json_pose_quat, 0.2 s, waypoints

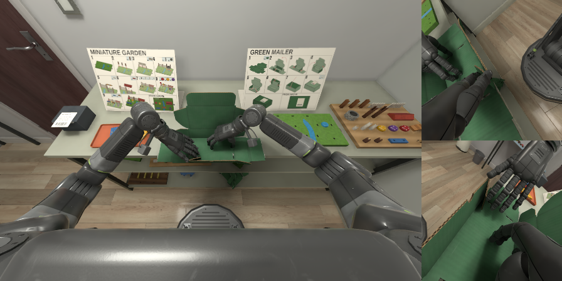R 415 -52 816, 1 1 -100, -1 100 1, 82, tips 15 -1 124, 23 94 126, 6 98 125, -10 41 65, -21 39 58. L 358 162 847, 0 32 -95, -1 95 32, 30, tips 56 -104 74, 27 -145 95, 4 -153 102, -18 -145 98, -40 -123 85. Base. Head 0 55. Camera 76 0 1382, 55 0 -84, 0 -100 0
{"right": {"position": [0.415, -0.052, 0.816], "rotation": [0.005, -0.003, 1.000, 0.004], "gripper": 0.082, "thumb": [0.015, -0.001, 0.124], "index": [0.023, 0.094, 0.126], "middle": [0.006, 0.098, 0.125], "ring": [-0.010, 0.041, 0.065], "little": [-0.021, 0.039, 0.058]}, "left": {"position": [0.358, 0.162, 0.847], "rotation": [0.001, 0.005, -0.987, -0.162], "gripper": 0.030, "thumb": [0.056, -0.104, 0.074], "index": [0.027, -0.145, 0.095], "middle": [0.004, -0.153, 0.102], "ring": [-0.018, -0.145, 0.098], "little": [-0.040, -0.123, 0.085]}, "base": [0.000, 0.000, 0.000], "head": [-0.001, 0.960]}

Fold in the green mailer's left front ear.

{"right": {"position": [0.412, -0.057, 0.802], "rotation": [0.003, -0.001, 1.000, -0.011], "thumb": [0.015, 0.000, 0.124], "index": [0.023, 0.096, 0.125], "middle": [0.006, 0.095, 0.125]}, "left": {"position": [0.363, 0.169, 0.847], "rotation": [0.001, 0.005, -0.987, -0.164], "thumb": [0.055, -0.104, 0.075], "index": [0.028, -0.143, 0.098], "middle": [0.004, -0.154, 0.102], "little": [-0.041, -0.124, 0.085]}}
